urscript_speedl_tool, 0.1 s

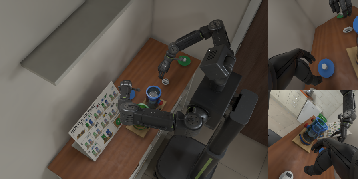R 212 1552 1088, -1 100 -2, -61 -2 -80, 50, tips 13 8 104, 20 70 105, 5 71 105, -9 34 55, -18 33 50. L -33 1553 967, 1 100 -1, 3 -1 -100, 48, tips 13 -9 105, 20 -70 105, 5 -70 105, -9 -34 55, -17 -33 50. Base. Camera 1704, 0 85 53, 100 0 0

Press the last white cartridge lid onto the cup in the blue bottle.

speedl(in_tool([0.003, -0.083, 0.146, 0.03, -0.02, -0.20]), a=5) # right
rq_move(98) # right
set_thumb([0.000, 0.000, 0.000]) # right
set_index([0.000, 0.000, 0.000]) # right
set_middle([0.000, 0.000, 0.000]) # right
set_ring([0.000, 0.000, 0.000]) # right
set_little([0.000, 0.000, 0.000]) # right
speedl(in_tool([0.001, -0.088, 0.137, 0.00, 0.01, -0.28]), a=5) # left
rq_move(102) # left
set_thumb([0.000, 0.000, 0.000]) # left
set_index([0.000, 0.000, 0.000]) # left
set_middle([0.000, 0.000, 0.000]) # left
set_ring([0.000, 0.000, 0.000]) # left
set_little([0.000, 0.000, 0.000]) # left
set_base([0.000, 0.000, 0.00])
